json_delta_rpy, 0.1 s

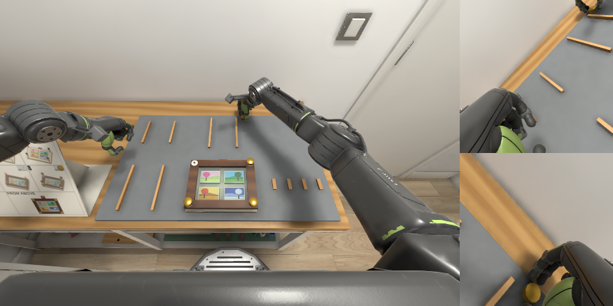R 694 -62 29, 0 -1 -100, 97 25 -1, 32, tips 15 23 124, 23 70 125, 6 70 126, -10 40 66, -22 39 60. L 439 327 135, -1 0 -100, -97 25 1, 14, tips 17 -26 106, 17 -67 108, 6 -44 74, -10 -40 66, -21 -39 60. Base. Head 0 54. Camera 97 2 570, 59 0 -81, 0 -100 0

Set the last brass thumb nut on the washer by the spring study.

{"right": {"grip": 0.25, "thumb": {"thumb_x": 0.1, "thumb_y": 1.5, "thumb_z": 0.0}, "index": {"index_x": 0.0, "index_y": -2.1, "index_z": 0.0}, "middle": {"middle_x": 0.0, "middle_y": -2.6, "middle_z": 0.0}}}
